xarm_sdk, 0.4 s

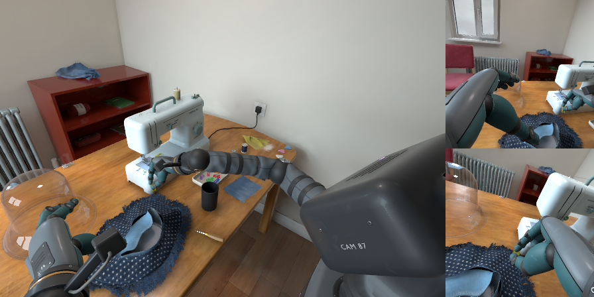R 626 -116 172, 30 28 -91, 94 -27 23, 0, tips 18 35 123, 16 55 126, 7 45 63, -10 43 56, -22 42 51. L 471 128 331, 39 -69 -61, -91 -19 -36, 96, tips 15 12 123, 21 -106 124, 4 -106 125, -13 -107 122, -28 -104 102. Camera 147 227 686, 45 -71 -54, -81 -58 7
right.set_servo_cartesian([625.7, -115.7, 172.4, 166.0, -19.8, 78.9])
right.set_gripper_position(0)
right.move_thumb(18.0, 35.1, 123.5)
right.move_index(16.1, 55.4, 125.6)
right.move_middle(6.6, 44.8, 62.8)
right.move_ring(-10.5, 43.1, 56.1)
right.move_little(-21.9, 42.0, 50.5)
left.set_servo_cartesian([470.8, 127.7, 330.9, -149.3, -44.8, -101.0])
left.set_gripper_position(850)
left.move_thumb(15.0, 12.0, 123.1)
left.move_index(21.1, -105.6, 124.2)
left.move_middle(4.0, -106.2, 125.3)
left.move_ring(-12.6, -106.9, 121.5)
left.move_little(-28.1, -104.4, 102.2)

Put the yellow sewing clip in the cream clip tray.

right.set_servo_cartesian([623.4, -228.3, 171.4, 165.6, -23.1, 74.9])
right.move_thumb(17.0, 44.1, 120.5)
right.move_index(18.1, 43.4, 121.6)
right.move_middle(6.6, 44.5, 62.9)
right.move_ring(-10.7, 43.3, 56.0)
right.move_little(-21.5, 42.0, 50.4)
left.set_servo_cartesian([470.7, 126.2, 331.0, -149.2, -44.7, -101.0])
